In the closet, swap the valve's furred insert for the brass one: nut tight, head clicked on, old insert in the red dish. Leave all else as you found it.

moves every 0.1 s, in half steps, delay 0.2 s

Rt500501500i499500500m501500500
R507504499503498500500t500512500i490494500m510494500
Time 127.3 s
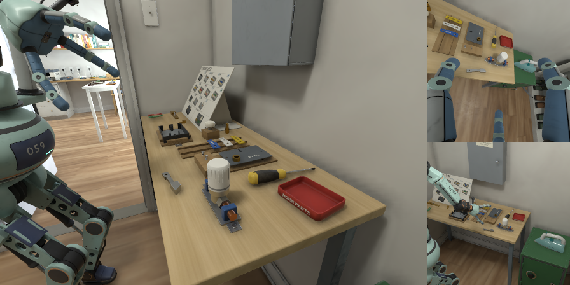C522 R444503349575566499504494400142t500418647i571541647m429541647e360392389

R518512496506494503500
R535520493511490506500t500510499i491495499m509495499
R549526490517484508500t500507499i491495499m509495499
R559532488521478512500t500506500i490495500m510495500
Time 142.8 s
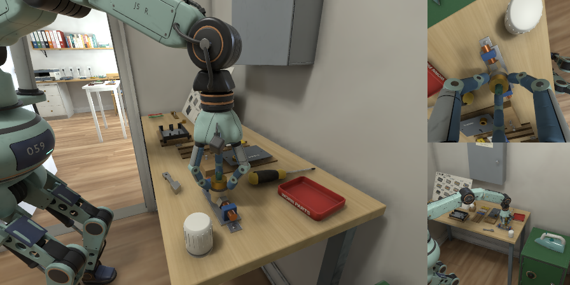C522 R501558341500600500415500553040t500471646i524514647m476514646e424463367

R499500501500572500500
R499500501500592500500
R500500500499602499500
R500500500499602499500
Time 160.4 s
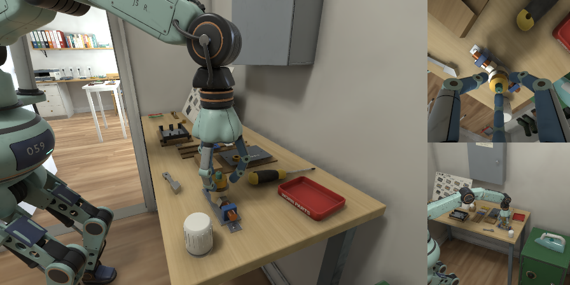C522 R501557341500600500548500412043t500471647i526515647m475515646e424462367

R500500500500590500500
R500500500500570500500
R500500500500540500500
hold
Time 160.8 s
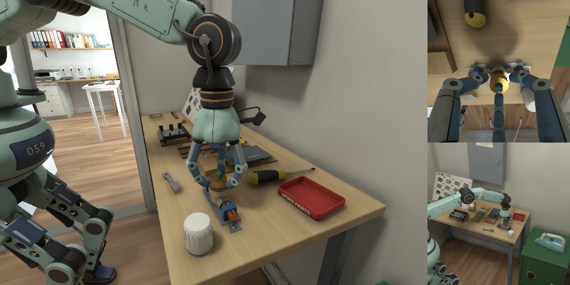C522 R501557341500600500475500403043t500471647i526515647m475515646e424462367

hold
Rt500505500i495497500m504497500
R500502500
Rt500505500i495497500
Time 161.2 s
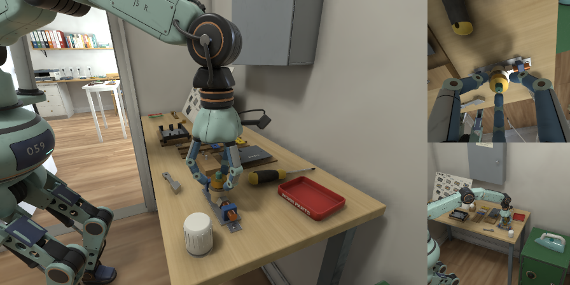C522 R501557341500600500458500409043t500471647i526515647m475515646e424462367

Rt500505500i495497500m504498500
R500500500500498500500t500505500i495497500m504498500
Rt500501500i499500499m504498500
R500500500500496500500t500504498i493496497m505497498
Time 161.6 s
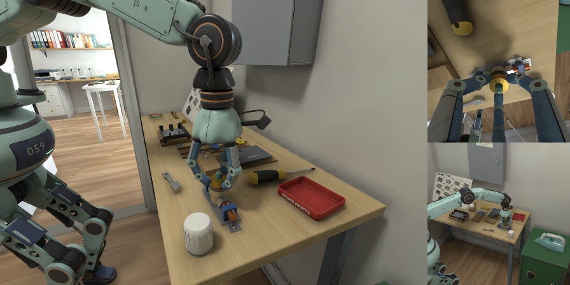C522 R501557341500600500458500409033t500476647i521512647m479512647e424462367

R500502500500490500500t500511495i485491492m513492493
R500500500500472500500t500513494i482489491m515491492
R500500500500452500500i484490492
R500500500500424500500
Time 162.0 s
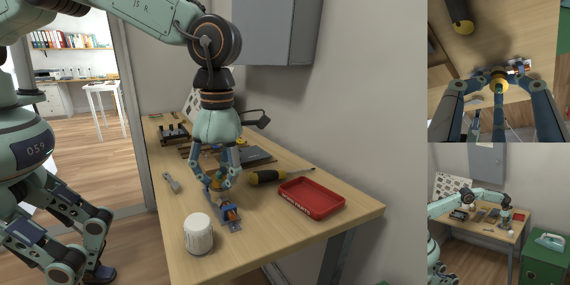C522 R501557341500600500462500407030t500477647i520512647m480511647e424462367

R500498500500402500500
R500498500500394500500t500513495i484488492m516492492
R500498500500392500500t500515494i482487490m518491491
R500498500500392503500t500516493i481486489m521490489
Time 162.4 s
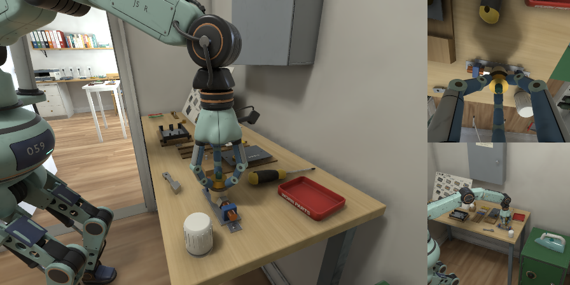C522 R501557341500600500514500401029t500478646i519512647m480511646e424462367

R500500500500392503500t500517492i480486488m521489488
R499500501500390500500
R497498500500392500500i480486488
R500498500500392500500
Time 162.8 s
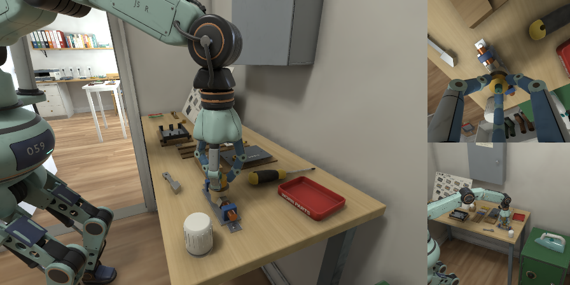C522 R501557341500600500582500443028t500478646i518511646m481511646e424462367

R500498500500390503500
R500498500499390501500
R500498500500392500500
R500498500500392500500
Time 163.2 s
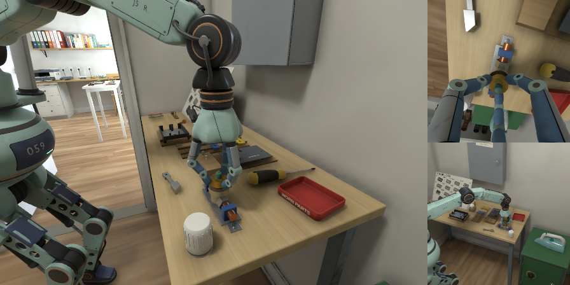C522 R501557341500600500598500521028t500478646i518511646m481512646e424462367

R500498500500392500500
R500498500499390501500
R500498500499392501500
R500498500501392501500i480485488m520487488
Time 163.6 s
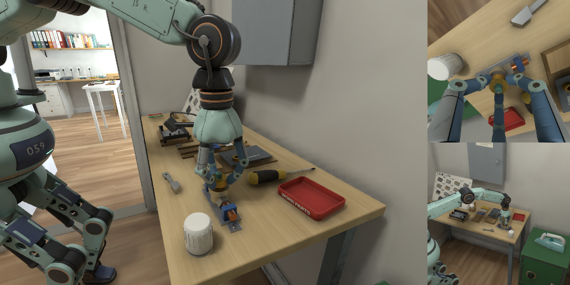C522 R501557341500600500551500586028t500478646i518511646m481512646e424461367

R500496500501392501500
R500496500500390500500
R500496500500396500500
R500494500500410500500
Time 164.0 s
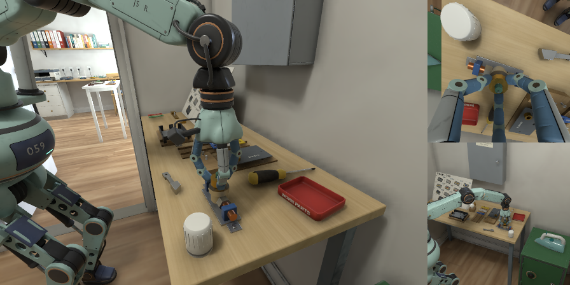C522 R501557341500600501472499596028t500478646i518511646m481511646e424462367

R500494500500432500500
R499498501500460500500
R500500500i480486488m519487489
Rt500515494i483488491m515489492
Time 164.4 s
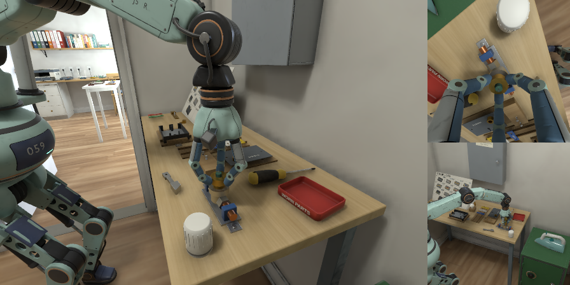C522 R501556341500600500419500558028t500478646i519510646m481511646e424461367

Rt500512495i486490493m512491494
Rt500513495
hold
R500498500
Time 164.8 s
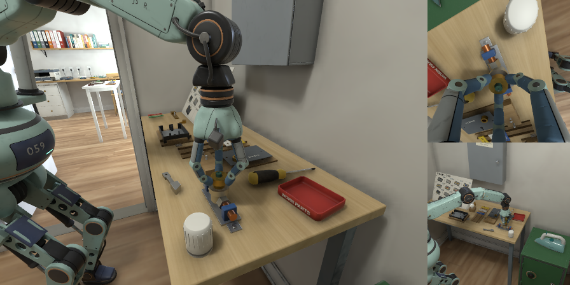C522 R501556341500600500415500553028t500477647i519510647m481511646e424461367

R500490500
R500478500
R500466500
R493458499
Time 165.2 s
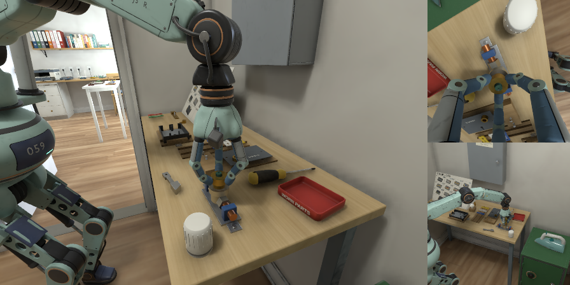C522 R501555341500600500415500553029t500477647i519510647m481511646e424461368

R465464490500504500500
R433476482500508500500
R416502477500510500500
R418532478500512500500t500516493i484488491m514489492
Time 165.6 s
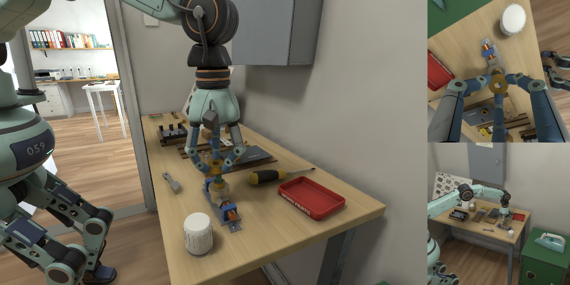C522 R498548340500600500416500554029t500477647i519510647m481511646e421452368

R443566484501514501500t500514494i486489493m512490494
R474586492501512501500t500516493i484488491m514489493
R493584496499508501500t500514494i486490493m512491494
R500568500499506501500t500515493i485489492m513490493
